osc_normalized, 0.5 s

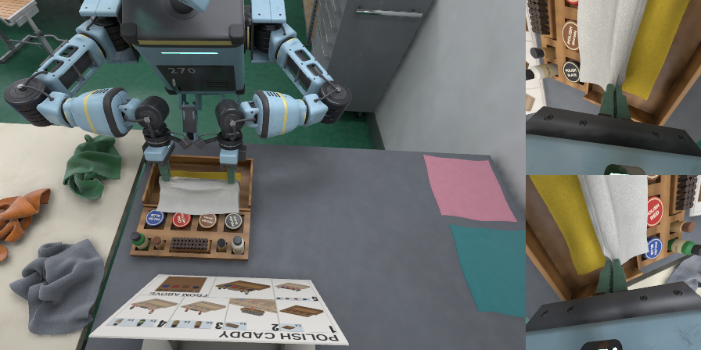R 497 -79 78, 35 -3 -94, 93 -8 35, 2. L 511 119 78, 34 -3 -94, -94 8 -34, 2. Base. Camera 948 161 770, -54 7 -84, 6 100 4

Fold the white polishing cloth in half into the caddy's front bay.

[-0.190, 0.017, -0.130, -0.009, -0.099, 0.000, 1.00, -0.186, 0.014, -0.132, -0.008, -0.102, -0.002, 1.00, 0.000, 0.000, 0.000]
